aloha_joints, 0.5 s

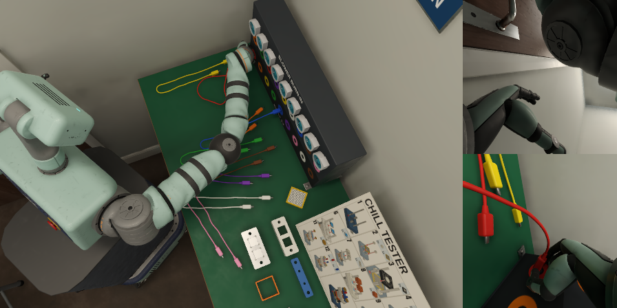R joints 90 31 -58 51 69 -49 -16, 794 -92 851, 55 -30 -78, 50 87 1, 1, tips 18 28 90, 16 47 91, 5 38 53. L joints -30 23 -18 144 0 80 27, 238 230 1001, 48 -50 72, -5 -83 -55, 81, tips 13 10 103, 18 -89 104, 3 -90 105. Torso joints 138. Base. Camera 187 -480 1875, 24 20 -95, 63 -78 0
[-0.522, 0.409, -0.313, 2.506, 0.000, 1.388, 0.480, 1.00, 0.013, 0.010, 0.103, 0.018, -0.089, 0.104, 0.003, -0.090, 0.105, 1.567, 0.538, -1.016, 0.890, 1.197, -0.855, -0.286, 0.02, 0.018, 0.028, 0.090, 0.016, 0.047, 0.091, 0.005, 0.038, 0.053, 0.138, 0.000, 0.000, 0.000]

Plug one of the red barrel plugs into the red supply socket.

[-0.521, 0.409, -0.313, 2.506, 0.000, 1.387, 0.479, 1.00, 0.013, 0.010, 0.103, 0.018, -0.089, 0.104, 0.003, -0.090, 0.105, 1.568, 0.536, -1.015, 0.879, 1.200, -0.850, -0.297, 0.00, 0.016, 0.049, 0.077, 0.020, 0.028, 0.077, 0.005, 0.038, 0.053, 0.138, 0.000, 0.000, 0.000]
